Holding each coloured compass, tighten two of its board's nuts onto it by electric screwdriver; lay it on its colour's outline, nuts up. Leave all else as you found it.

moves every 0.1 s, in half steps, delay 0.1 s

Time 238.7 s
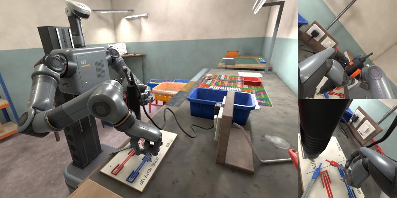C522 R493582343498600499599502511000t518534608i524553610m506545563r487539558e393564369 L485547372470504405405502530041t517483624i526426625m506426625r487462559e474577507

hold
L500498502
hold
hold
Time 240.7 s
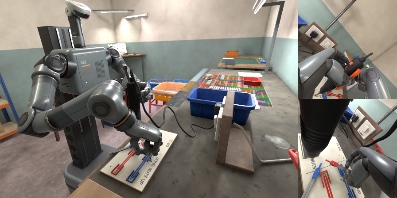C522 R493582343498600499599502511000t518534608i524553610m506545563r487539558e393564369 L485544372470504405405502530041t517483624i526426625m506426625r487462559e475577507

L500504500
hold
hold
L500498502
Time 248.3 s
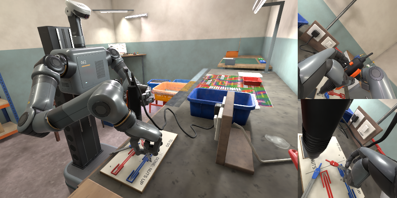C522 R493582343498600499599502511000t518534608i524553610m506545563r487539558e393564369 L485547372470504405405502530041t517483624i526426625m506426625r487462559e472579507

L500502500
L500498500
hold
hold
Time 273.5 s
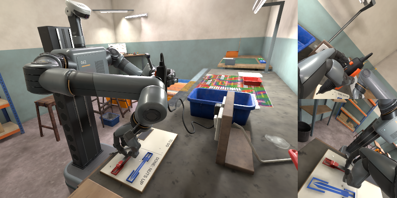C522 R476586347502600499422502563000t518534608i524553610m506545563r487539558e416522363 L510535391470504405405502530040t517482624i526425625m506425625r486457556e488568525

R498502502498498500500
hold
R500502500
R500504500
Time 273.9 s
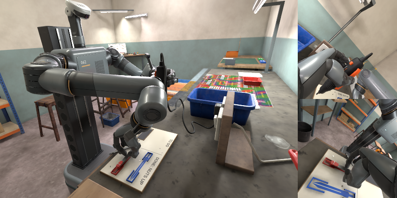C522 R476586347502600498421502562000t518534608i524553610m506545563r487539558e416522363 L510535391470504405405502530040t517482624i526425625m506425625r486457556e488568525

R500504502
R500504502
R500504502
R498504500
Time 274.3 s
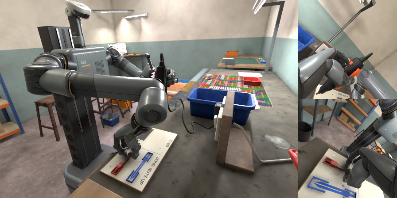C522 R476587347502600498421502562000t518534608i524553609m506545563r487539558e417523363 L510535391470504405405502530040t517482624i526425625m506425625r486457556e488568525

R500498500
hold
hold
R498500502
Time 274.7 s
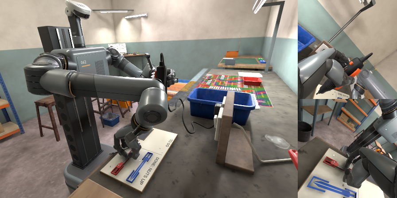C522 R476587347502600499421502562000t518534608i524553610m506545563r487539558e417523363 L510535391470504405405502530040t517482624i526425625m506425625r486457556e488568525

hold
hold
Rt502508496i500493495r500499501
Rt501504498i500497498
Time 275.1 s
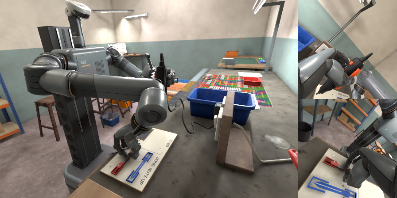C522 R476587347502600499421502562000t518534608i524553609m506545563r487539558e416523363 L510535391470504405405502530040t517482624i526425625m506425625r486457556e488568525

Rt500499500i500501500r500501500
Rr500501499
Rt500498500i500502500
Rt500497500i500503500
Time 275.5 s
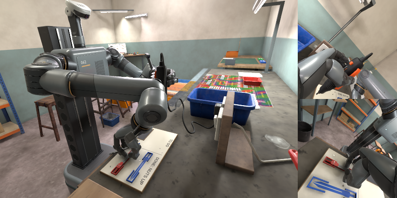C522 R476587347502600499421502562000t518533608i525555609m506545563r487540558e416523363 L510535391470504405405502530040t517482624i526425625m506425625r486457556e488568525

Rt500493500i501509500m500499505r500500504
Ri501509500m500500506r500500505
Rt500497500m500500506r500500505
Rm500500506r500501505
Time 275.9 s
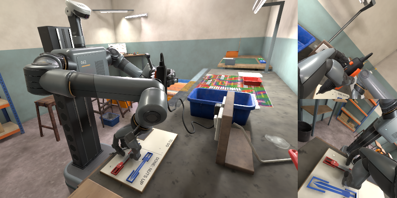C522 R476587347502600499421502562010t518527608i525563609m506545568r487539562e416523363 L510535391470504405405502530040t517482624i526425625m506425625r486457556e488568525

Rm500499505
Rm500499504
Rr500500501
hold
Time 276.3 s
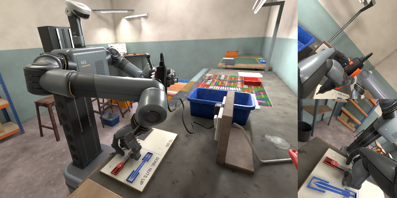C522 R476587347502600499421502562010t518527608i526565609m506544574r487540566e416523363 L510535391470504405405502530040t517482624i526425625m506425625r486457556e488568525

R498498500
R498476500
R500448502500502500500
R498444502500514498500e492460495 Lt502477495m500511496
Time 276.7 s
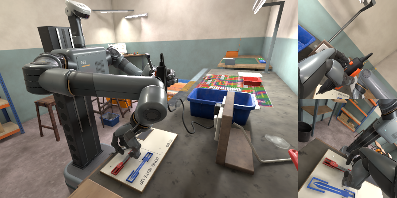C522 R476582347502600499422502562010t518527608i526565609m506544575r487540566e416521363 L510535391470504405405502530040t517482624i526425625m506425625r486457556e488568525

R498462502500528498500
R496480502500536500500
R496494504502538500500
R496498504502538500500
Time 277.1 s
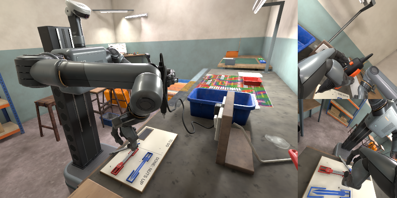C522 R476577348502600498439503579010t518527608i526565609m506544575r487540566e412516361 L510535391470504405405502530040t516482624i526425625m506425624r486457556e488568525

R498498504500538500500
R498498504500538500500
R496500504500538500500e477492490
R496500504502538500500
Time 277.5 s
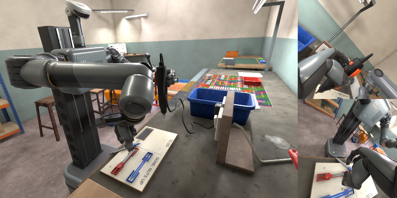C522 R475577348501600497464503593010t518527608i526565609m506544575r487540566e407516359 L510535391470504405405502530040t516482624i526425625m506425624r486457556e488568525

R496498504500538500500
R496498502500538498500
R496498504500538498500
R496498504500538500500
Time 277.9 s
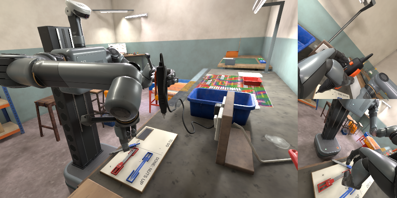C522 R474577349501600497492503600010t518527608i526565609m506544575r487540566e400514357 L510535391470504405405502530040t516482624i526425625m506425624r486457556e488568525

R498498504502538500500
R498500504502538498500
R496500504500538498500
R496498504500538500500
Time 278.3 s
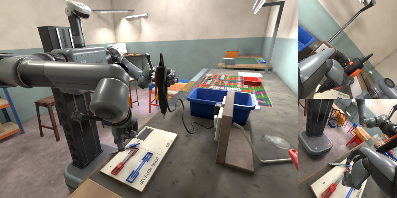C522 R474577350500600497520503598010t518527608i526565609m506544575r487540566e392513356 L510535391470504405405502530040t516482624i526425625m506425624r486457556e488568525

R496498504500538500500
R496498504500538500500 Lt504477495m500512497
R496498502500538500500
R496498502500538498500
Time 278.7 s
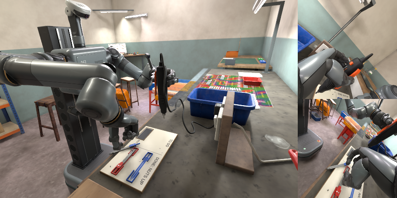C522 R473577350499600497544503590010t518527608i526565609m506544575r487540566e386511356 L510535391470504405405502530040t516482624i526425625m506425624r486457556e488568525

R496498504500538498500
R496500504500538500500
R496500504500538500500
R498498504500538500500
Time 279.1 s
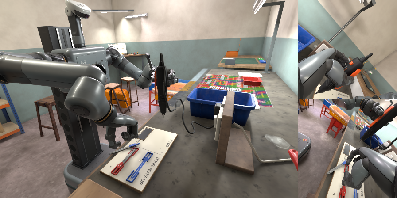C522 R473577351498600497571503571010t518527608i526565609m506544575r487540566e377508356 L510535391470504405405502530040t516482624i526425625m506425624r486457556e488568525

R498498504500538498500
R496498504500538498500
R496498504500538500500
R496498504500538500500
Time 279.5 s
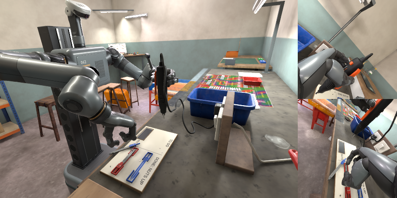C522 R472577351498600498588503548010t518527608i526565609m506544575r487540566e370506358 L510535391470504405405502530040t516482624i526425625m506425624r486457556e488568525

R496500504500538500500
R496500504500538500500
R498498504500538500500
R498498504500538500500
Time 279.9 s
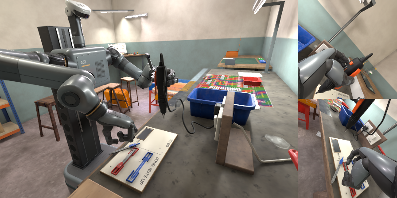C522 R471577352497600498597503525010t518527608i526565609m506544575r487540566e366504359 L510535391470504405405502530040t516482624i526425625m506425624r486457556e488568525

R495500506500538500500
R495500506500540498500
R496500504500540498500
R496498504500538500500
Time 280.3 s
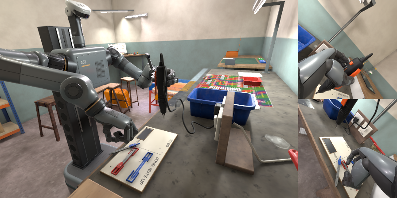C522 R471577352497600499600502492010t518527608i526565609m506544575r487540566e362503361 L510535391470504405405502530040t516482624i526425625m506425624r486457556e488568525

R498500504502538500500
R498500504502538500500
R496498504500538500500
R496498504500540500500
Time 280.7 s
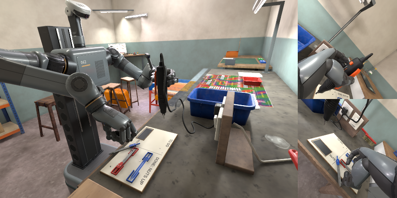C522 R470577353497600500595503468010t518527608i526565609m506544575r487540566e362503361 L510535391470504405405502530040t516482624i526425625m506425624r486457556e488568525

R496500504500540500500
R498500504500538500500
R498500504500538500500
R498500504500538500500e518500496
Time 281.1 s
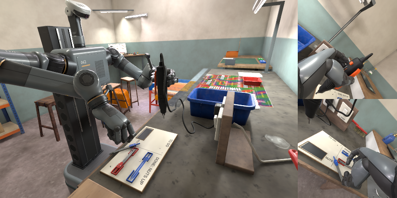C522 R470577354497600501579503439010t518527608i526565609m506544575r487540566e363505360 L510535391470504405405502530040t516482624i526425625m506425624r486457556e488568525

R496498504500538500500
R498496504500538500500
R496500504500540502500
R498500504500538502500
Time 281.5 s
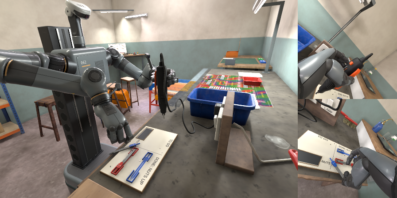C522 R469577354498600502561503421010t518527608i526565609m506544575r487540566e367505359 L510535391470504405405502530040t516482624i526425625m506425624r486457556e488568525

R498500504500538500500
R496500504500538500500
R496500504500538500500
R498504502500534500500 Lt505477495
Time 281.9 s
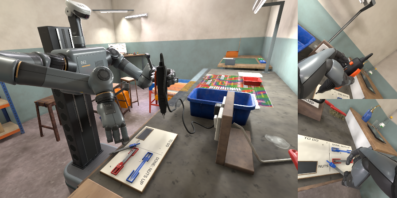C522 R468577355498600502536503407010t518527608i526565609m506544575r487540566e372507357 L510535391470504405405502530040t516482624i526425625m506425624r486457556e488568525

R498514502500528500500
R498524504500518502500
R498530502
R498522500500502500500
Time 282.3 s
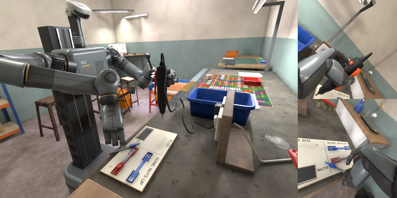C522 R468582355498600503519503402010t518527608i526565609m506544575r487540566e378510356 L510535391470504405405502530040t518482624i526425625m506426624r486457556e488568525

R498510502
hold
Lt502477495m500511497
hold
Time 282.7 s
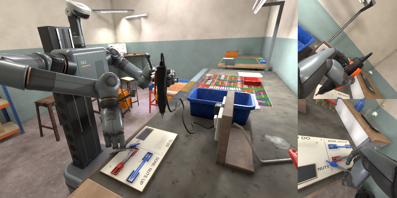C522 R468583355498600503519503402010t518527608i526565609m506544575r487540566e379511356 L510535391470504405405502530040t518482624i526425625m506426624r486457556e488568525

hold
hold
hold
hold
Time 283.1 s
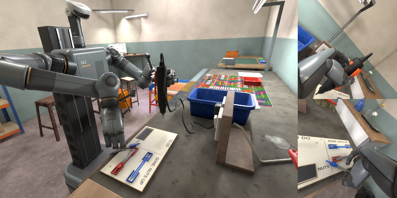C522 R468583355498600503519503402010t518527608i526565609m506544575r487540566e378511356 L510535391470504405405502530040t517482624i526425625m506425625r486457556e488568525

hold
R500500500
R500502498500498498500
R500506496503498494500
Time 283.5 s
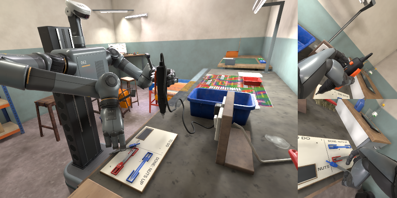C522 R468584355499600503520503402010t518527608i526565609m506544575r487540566e378511356 L510535391470504405405502530040t517482624i526425625m506425625r486457556e488568525

R500508496503498492500
R500510496503498492500
R499510494503498492500
R499510494503500494500
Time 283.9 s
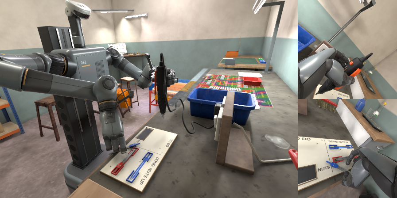C522 R469585354504600505521504402010t518527608i526565609m506544575r487540566e376511356 L510535391470504405405502530040t517482624i526425625m506425625r486457556e488568525

R500510496501500494500
R500510498501498494500
R500510498
R500510500
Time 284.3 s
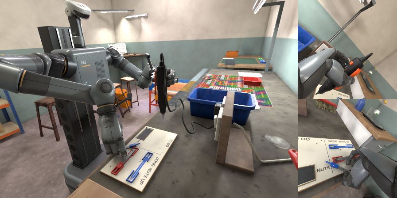C522 R469588353508600506522504403010t518527608i526565609m506544575r487540566e375512356 L510535391470504405405502530040t517482624i526425625m506425625r486457556e488568525

R500510500500500498500
R500498500500500500500
Ri500501500
R500498500
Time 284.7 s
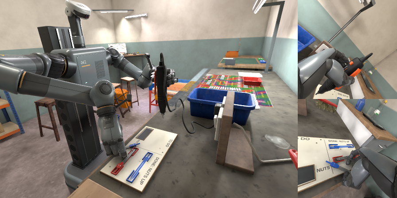C522 R469588353508600506522504403010t518527608i526564609m506544575r487540566e375512356 L510535391470504405405502530040t517482624i526425625m506425625r486457556e488568525

hold
hold
hold
hold
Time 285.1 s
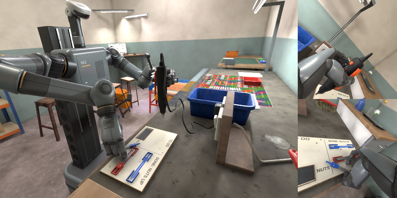C522 R469588353508600506522504403010t518527608i526565609m506544575r487540566e375512356 L510535391470504405405502530040t517482624i526425625m506425625r486457556e488568525

hold
Rt500501499i500499500 Lt502477495
Rt500505499i500495500
R498498502502500498500
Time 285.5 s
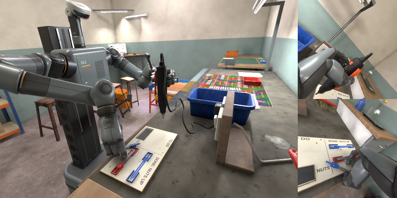C522 R469588353508600506522504403008t518529607i525563609m506544575r487540566e375512356 L510535391470504405405502530040t516482624i526425625m506425625r486457556e488568525

Rt500499500i500495500
R498498500500500500500i500495500
R500498500i500495500
Ri500495500
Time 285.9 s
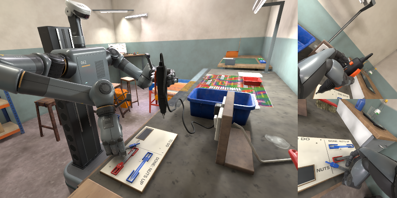C522 R469588353508599506522504403005t518528607i525556609m506544575r487540566e374511356 L510535391470504405405502530040t516482624i526425625m506425625r486457556e488568525

Ri500495500
Ri500499500
Rt500504499i500498498
Rt500503500i500498500
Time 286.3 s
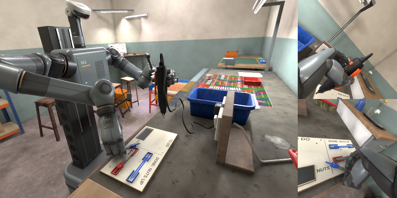C522 R469588353508599506522504403003t518528607i524553609m506544575r487540566e374512356 L510535391470504405405502530040t516482624i526425625m506425625r486457556e488568525

Rt500505500
Rt500505501
Rt500502500
Rt501504498i500497497m500500499r500500499
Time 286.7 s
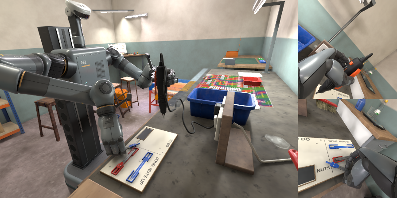C522 R469588353508599506522504403000t517532608i524552609m506544575r487540566e374511356 L510535391470504405405502530040t516482624i526425625m506425625r486457556e488568525

Rt501506497i500494496m500500497r500500497
Rt501508496i499492495
Rm500500497r500500497
Rt501509496m500500497r500500497
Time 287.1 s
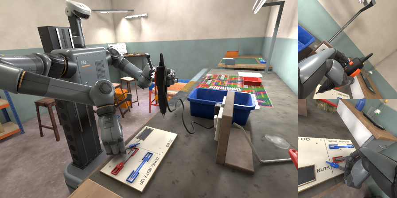C522 R469588353508599506522504403000t517532608i524551609m506544571r487540563e374511356 L510535391470504405405502530040t516482624i526425625m506425625r486457556e488568525

Rm500500497r500500497
Rm500500497r500500497
hold
Rm500500497r500501497
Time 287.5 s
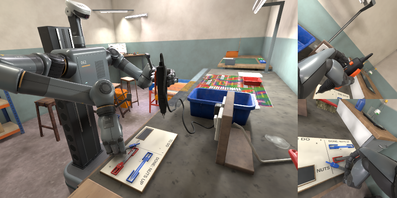C522 R469588353508599506522504403000t517532608i524551609m506544568r487540560e374511356 L510535391470504405405502530040t516482624i526425625m506425625r486457556e488568525

hold
Rm500500497
Rm500501498r500501499
hold
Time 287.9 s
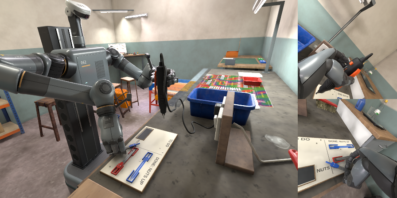C522 R469588353508599506522504403000t517532608i524551609m506544565r487541557e374511356 L510535391470504405405502530040t516482624i526425625m506425625r486457556e488568525

hold
hold
hold
hold
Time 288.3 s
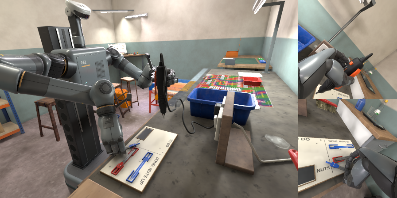C522 R469588353508599506522504403000t517532608i524551609m506545564r487542557e374511356 L510535391470504405405502530040t516482624i526425625m506425625r486457556e488568525

hold
hold
hold
hold
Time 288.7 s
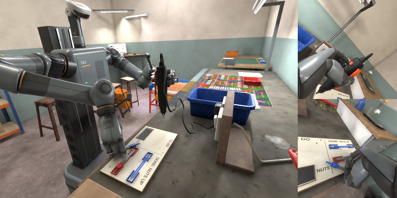C522 R469588353508599506522504403000t517532608i524551609m506545564r487542557e374511356 L510535391470504405405502530040t516482624i526425625m506425625r486457556e488568525

hold
Lt504477495i498511498
hold
hold
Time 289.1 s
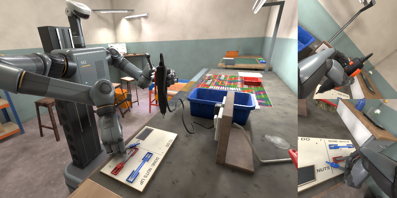C522 R469588353508599506522504403000t517532608i524551609m506545564r487542557e374511356 L510535391470504405405502530040t517482624i526425625m506425625r486457556e488568525

hold
hold
R500488502 L494500475
R500476500500498500500 L489502447
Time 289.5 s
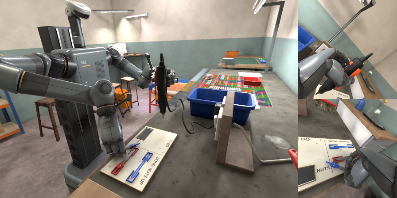C522 R469587353508599506522504403000t517532608i524551609m506545564r487542557e374511356 L510535389470504405405502530040t517482624i526425625m506425625r486457556e488568523

R507472495500490500500 L483504420
R515476489498482500500 L482504408e482498412
R523486484498472502500 L480506404e476492408
R530494483498464504500 L484508408
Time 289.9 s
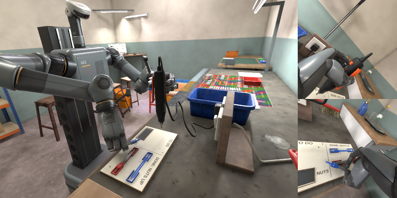C522 R472583351507600506534504406000t517532608i524551609m506545564r487542557e373510357 L507537370470504405405502530040t517482624i526425625m506425625r486457556e484568505

R532498481498462502500 L486516427
R532498481498462502500 L488522449
R530498481496460502500 L494526475
R532496483496460502500 L499526494
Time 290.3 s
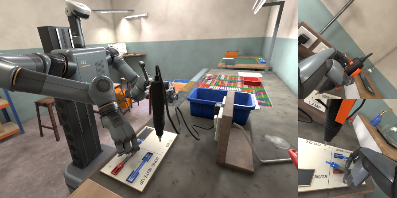C522 R479583346502600506560504420000t517532608i524551609m506545564r487542557e375510356 L504542358470504405405502530040t517482624i526425625m506425625r486457556e476568493

R530496483496462502500 L500516502
R532496481498462500500
R532496481498462500500
R530494481496462500500
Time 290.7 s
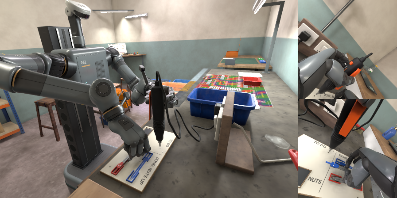C522 R485583343500600505578503437000t517532608i524551609m506545564r487542557e377511356 L504544358470504405405502530040t517482624i526425625m506425625r486457556e475570493

R530494481494460499500
R530494483496462502500
R525496484496468502500e526496500
R521496488496474500500
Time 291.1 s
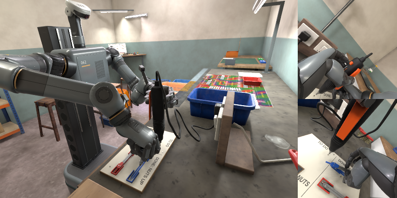C522 R492582338498600502593503464000t517532608i524551609m506545564r487542557e383512356 L504544358470504405405502530040t517482624i526425625m506425625r486457556e475570493

R513496493498482500500
R506496497498490500500
R502498498
R500498500500498500500
